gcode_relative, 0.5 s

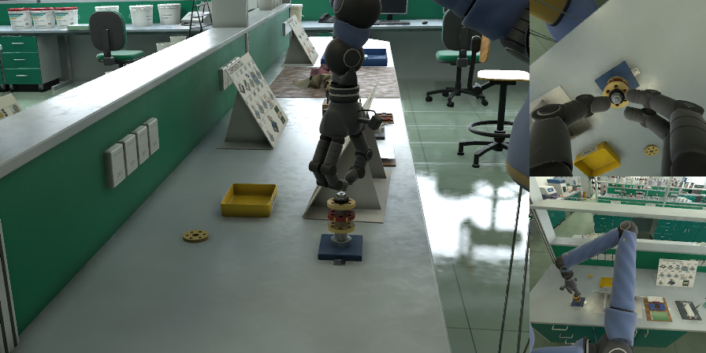R 583 -19 148, 0 0 -100, 79 62 0, 20, tips 0 -22 159, 15 21 160, -15 21 160. Camera 898 1280 590, -11 -95 -30, -99 12 -3

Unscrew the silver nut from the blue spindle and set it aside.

G91 G1 X-0.2 Y-0.7 Z-21.6 A0.5 B0.1 C1.0 S16.2
M100 (thumb) 0.0 2.1 0.0
M100 (index) 0.0 -2.3 -0.3
M100 (middle) 0.0 -2.3 -0.3
